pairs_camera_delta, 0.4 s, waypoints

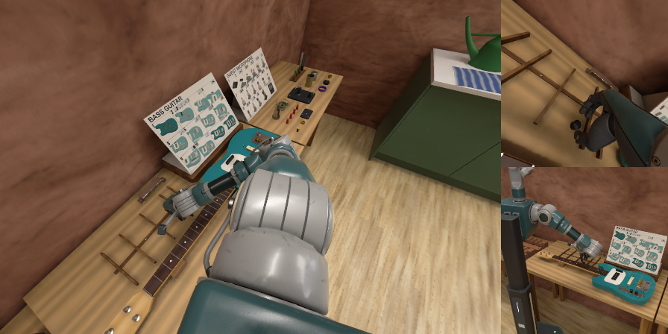R -294 196 764, 0 60 80, -86 -41 31, 33, tips 15 23 124, 24 71 125, 6 71 125, -10 40 66, -21 39 59. Base. Head -74 53. Camera 770, 0 -60 -80

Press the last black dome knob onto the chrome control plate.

position x=+1 y=+4 z=+7 grip=-1 thumb thumb_x=+0 thumb_y=+0 thumb_z=+0 index index_x=+0 index_y=-1 index_z=+0 middle middle_x=+0 middle_y=+0 middle_z=+0 ring ring_x=+0 ring_y=+1 ring_z=-1 little little_x=+0 little_y=+0 little_z=+1 | base forward=+0 left=+0 turn_left=-0.1 | head pan=+0.4 tilt=+0.0
